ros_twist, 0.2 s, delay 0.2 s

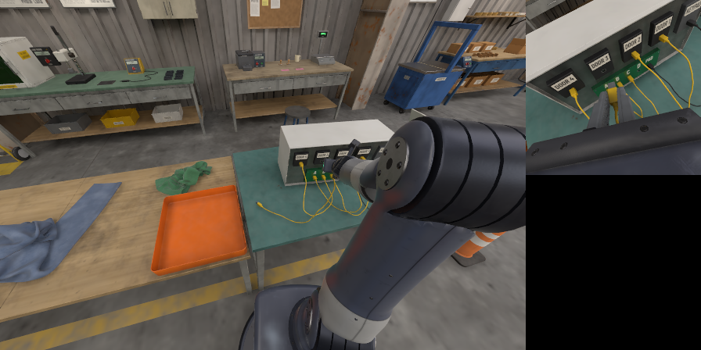R 562 -140 285, 78 -20 -59, -22 -97 4, 15. Base. Head 0 45. Camera 22 153 760, 71 0 -70, 0 -100 0

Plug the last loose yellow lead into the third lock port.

twist: {linear: {x: 0.123, y: -0.030, z: -0.146}, angular: {x: 0.05, y: -0.03, z: 0.55}}
gripper: {position: 0.000}
cmd_vel: {linear: {x: 0.000, y: 0.000}, angular: {z: 0.00}}
head: {pan: 0.00, tilt: 0.00}
